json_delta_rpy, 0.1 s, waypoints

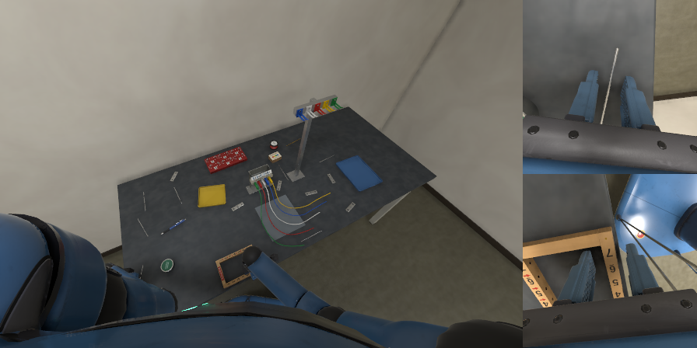R 288 67 19, 0 0 -100, -84 -54 0, 40. L 164 556 14, 0 0 -100, -25 97 0, 30. Base. Camera 104 11 988, 59 8 -80, 13 -99 0

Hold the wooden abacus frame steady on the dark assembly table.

{"right": {"position": {"x": -0.5, "y": -0.5, "z": -2.6}, "rotation": {"roll": 0.6, "pitch": 0.0, "yaw": 0.0}}, "left": {"position": {"x": -0.3, "y": -0.6, "z": -2.7}, "rotation": {"roll": -0.2, "pitch": -0.5, "yaw": -0.3}}, "base": {"forward": 0.3, "left": -0.1, "turn_left": 0.0}}
